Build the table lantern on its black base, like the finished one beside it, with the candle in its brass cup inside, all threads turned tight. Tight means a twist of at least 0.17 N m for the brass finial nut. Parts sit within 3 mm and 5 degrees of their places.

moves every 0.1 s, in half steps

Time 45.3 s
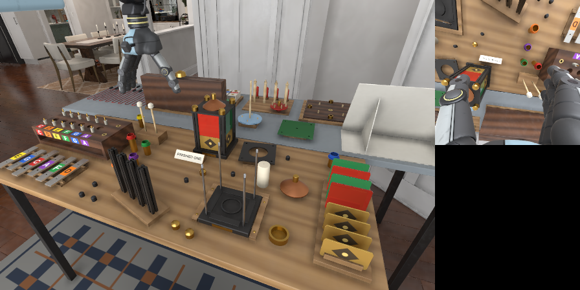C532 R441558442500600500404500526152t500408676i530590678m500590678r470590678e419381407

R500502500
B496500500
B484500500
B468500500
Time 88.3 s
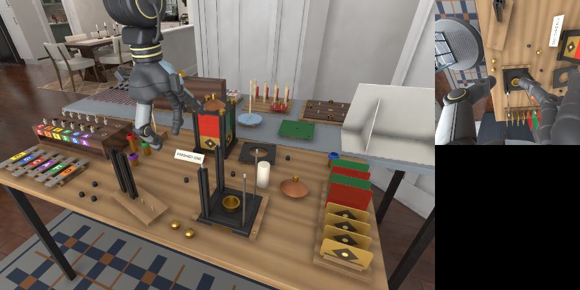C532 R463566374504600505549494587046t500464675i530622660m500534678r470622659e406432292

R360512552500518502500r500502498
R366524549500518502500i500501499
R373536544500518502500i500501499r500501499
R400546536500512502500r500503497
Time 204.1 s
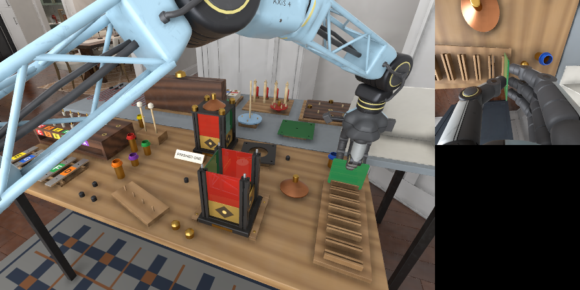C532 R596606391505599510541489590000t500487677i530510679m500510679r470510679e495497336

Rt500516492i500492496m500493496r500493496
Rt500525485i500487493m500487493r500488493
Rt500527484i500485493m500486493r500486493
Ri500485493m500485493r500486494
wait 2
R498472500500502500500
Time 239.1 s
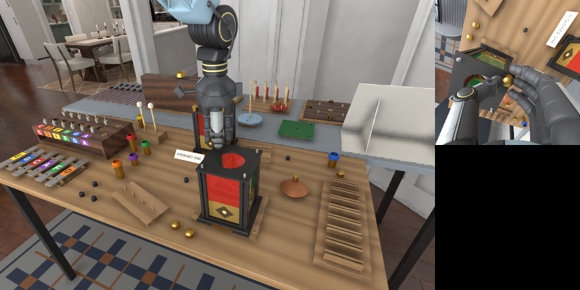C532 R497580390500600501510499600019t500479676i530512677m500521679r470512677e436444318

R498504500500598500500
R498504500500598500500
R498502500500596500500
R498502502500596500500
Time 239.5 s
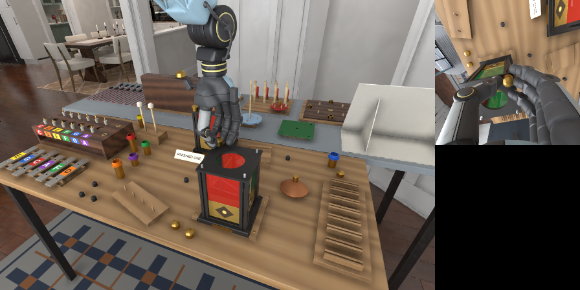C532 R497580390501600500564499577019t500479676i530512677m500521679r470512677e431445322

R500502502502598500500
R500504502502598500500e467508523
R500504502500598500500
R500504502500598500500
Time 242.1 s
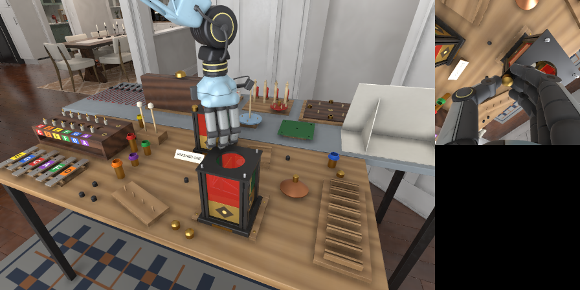C532 R497581390501600499537498407025t500476676i530514677m500524679r470514677e412453338

R500500500500396500500i500510501m500503499r500510501
R500500500500398500500t500497499m500500499
R500502500500398500500t500501500
R500502500500398500500t500501500
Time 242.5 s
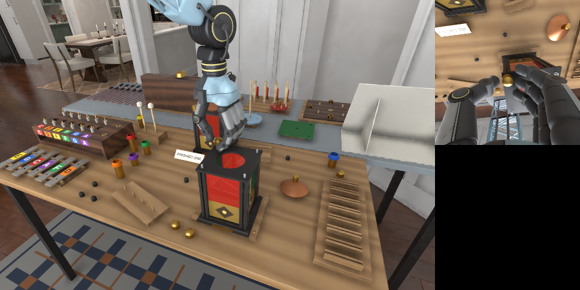C532 R497580390502600499589498455031t500472675i530523678m500526678r470524678e420449331

R500502500500398500500i500501500r500501500
R500502500500400500500
R500500498500402500500
R500502498500404500500
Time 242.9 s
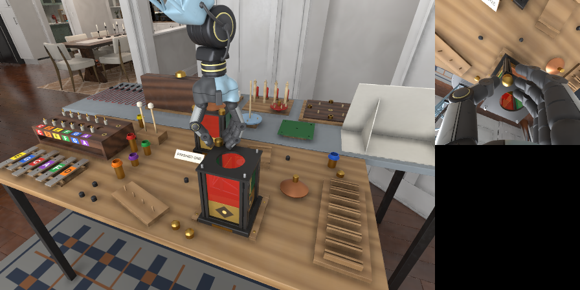C532 R497580390502600500597498522030t500472676i530524678m500525678r470524678e426446326

R500502500500402500500e523490477
R500502500500402500500
R500502500500402502500
R500502498500402502500
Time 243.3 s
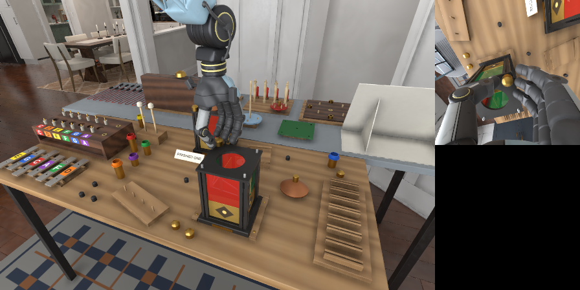C532 R497580390502600501562498579030t500472676i530524678m500525678r470524678e431445321

R502502500500402500500
R500502500500402500500
R500502500500404500500
R500502500500404500500
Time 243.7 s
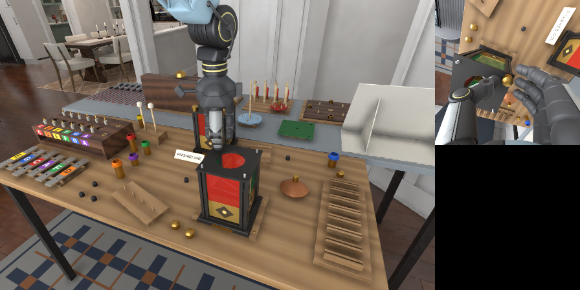C532 R497580390501600501507499600030t500472676i530524678m500525678r470524678e437444317

R500502500500402500500
R500502500500402500500
R502502500500402500500
R500502500500402500500
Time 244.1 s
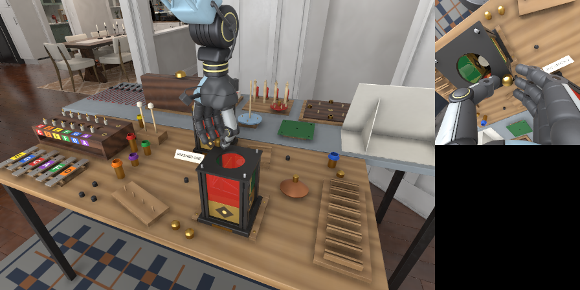C532 R498580390500600501443499582030t500472676i530524678m500525678r470524678e442444314

R498500500500402500500e516500488
R500502500500402500500
R500502500500402500500
R502502500498404500500
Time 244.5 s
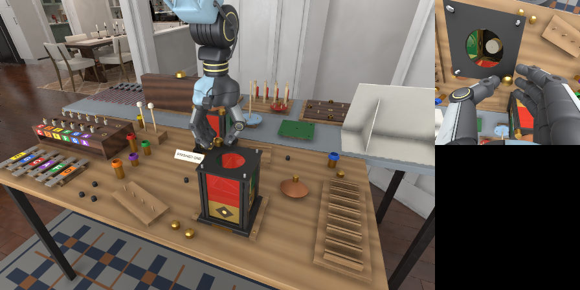C532 R497580390499600500402499519030t500472676i530524678m500525678r470524678e446444312

R500502500498404500500
R500502502500416500500
R500502500500450500500
hold
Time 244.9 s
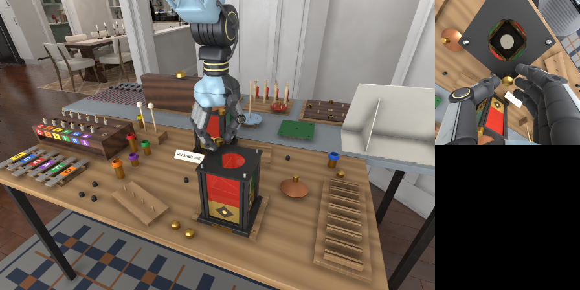C532 R498580390499600499406499465030t500472676i530524678m500525678r470524678e450444310

hold
hold
hold
Rt500504500i500497500m500496500r500496500
Ri500496500
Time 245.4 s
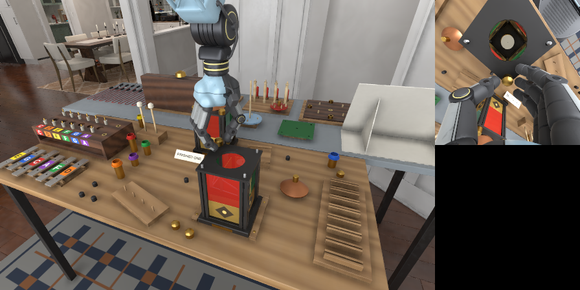C532 R498580390499600499406499465028t500473676i530524678m500525678r470524678e450444310

Rt500504500m500496500r500496500
Rt500504500i500496500m500495500r500496500
Rt500501500i500500501m500499500r500499500
Rt500512496i500495499m500494498r500495499
Rt500522490i500490496m500488495r500490496
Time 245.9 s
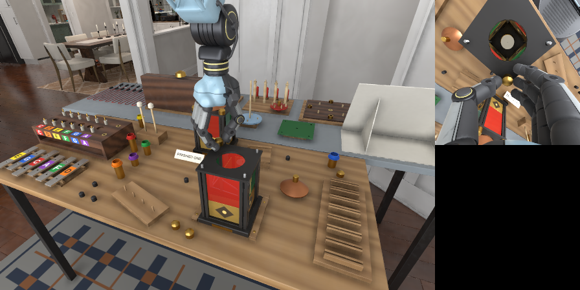C532 R498580390499600499406499465021t500477675i530519678m500521678r470519678e450444310

Rt500525488i500488495m500486494r500489495
R498502498500510500500t500522490i500491497m500484495r500491497
R496502499500526500500t500518492i500496499r500497499
R493504497500552500500t500516494i500500501r500499501
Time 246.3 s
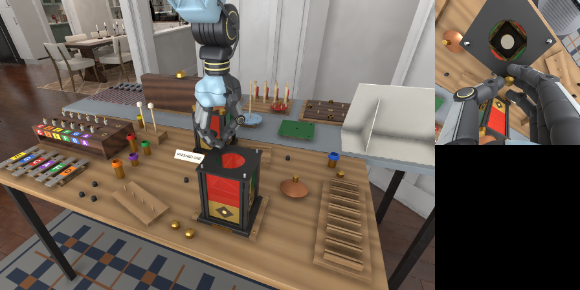C532 R498580390499600499404499472017t500483673i530508674m500523679r470507673e450444310

R493506497500580502500t500514495r500501501
R494506499500596502500t500511496i500503501m500484494r500502501
R496506499500600502500t500510497i500503501m500488496r500503501
R494506501500600500500t500508497i500503501r500504501
